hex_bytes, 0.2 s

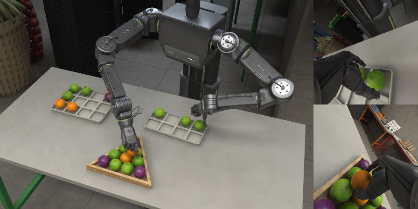R -88 1098 1018, 0 100 0, 35 0 -94, 31, tips 13 9 105, 13 68 106, 5 38 53, -9 36 47, -18 35 43. L 224 1118 1243, 0 100 0, 35 0 -94, 47, tips 13 2 105, 12 -80 106, 5 -36 62, -8 -34 55, -18 -33 50. Base. Camera 1191, 1 64 77, 100 -1 0

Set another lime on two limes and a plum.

7FE7F8820800800800CB97FC7908087FA8628088008008008008008008008008007FB7FF91A80080080082A7F37AC801801854800800800800800800800800800800800800800
